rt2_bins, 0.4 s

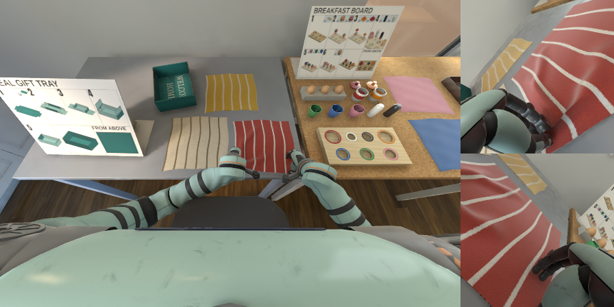R 326 -244 814, 5 0 -100, 100 -8 5, 52, tips 12 7 104, 18 71 106, 3 71 105. L 340 -23 812, 0 0 -100, -100 5 0, 0, tips 14 -35 104, 20 -45 104, 3 -46 105. Base. Head 0 60. Camera 92 0 1403, 43 0 -90, 0 -100 0

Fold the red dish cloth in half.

0 130 128 127 128 128 128 112 128 132 128 128 124 128 128 126 128 128 128 128 128 128 128 255 128 127 127 128 128 128 128 129 128 128 128 128 128 128
